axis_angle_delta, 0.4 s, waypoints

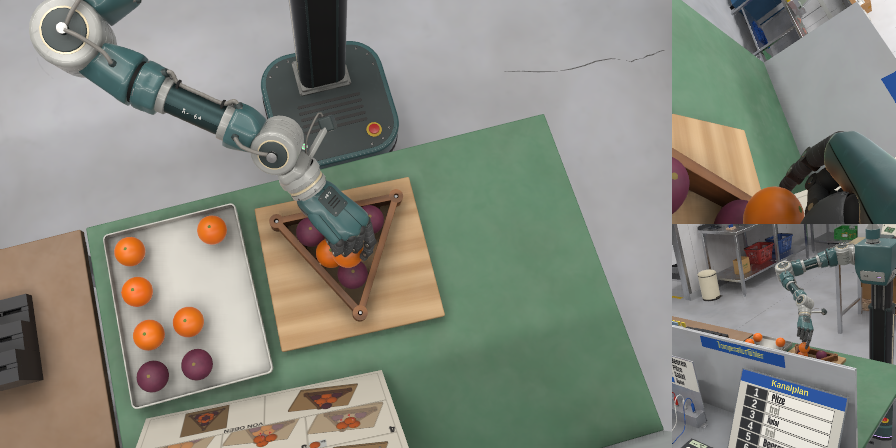R 613 -118 119, 42 -4 -91, 68 68 28, 30, tips 15 16 124, 15 77 125, 7 45 63, -10 43 56, -22 42 51. Base. Camera 813 -194 1100, -24 6 -97, 25 97 0

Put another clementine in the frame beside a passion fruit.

position: -1.3 2.8 -2.0; rotation: 0.99 -0.14 0.00 0.1; gripper: 1.4; thumb: 0.1 1.2 -0.2; index: 0.1 -1.1 -0.2; middle: 0.0 0.0 0.0; ring: 0.0 -0.1 0.0; little: 0.1 0.0 0.0
base: 0.0 0.0 0.0
